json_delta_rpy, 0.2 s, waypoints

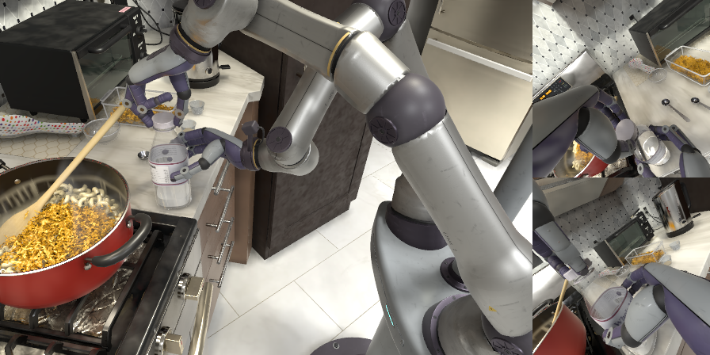R 592 -101 94, 87 34 -35, 36 -93 0, 62, tips 18 9 137, 26 88 138, 5 87 137, -15 84 134. L 600 -93 202, 0 0 -100, -99 12 0, 33, tips 20 -26 137, 25 -78 138, 5 -73 137, -11 -28 71. Camera 432 521 579, -3 -77 -64, -100 0 6

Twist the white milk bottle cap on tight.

{"right": {"position": {"x": -0.1, "y": 0.0, "z": -0.1}, "rotation": {"roll": 0.0, "pitch": 0.0, "yaw": 0.4}, "grip": 0.45, "thumb": {"thumb_x": -2.0, "thumb_y": 12.0, "thumb_z": -1.0}, "index": {"index_x": 1.0, "index_y": -7.8, "index_z": -1.0}, "middle": {"middle_x": -1.0, "middle_y": -4.9, "middle_z": -1.0}, "ring": {"ring_x": -1.0, "ring_y": -1.5, "ring_z": -0.8}}, "left": {"rotation": {"roll": 0.0, "pitch": 0.0, "yaw": -0.4}, "grip": 0.17, "thumb": {"thumb_x": -7.0, "thumb_y": -15.0, "thumb_z": -4.0}, "index": {"index_x": -1.0, "index_y": 9.0, "index_z": -2.0}, "middle": {"middle_x": 0.0, "middle_y": 5.6, "middle_z": -2.3}, "ring": {"ring_x": 0.1, "ring_y": 0.7, "ring_z": 0.8}}}
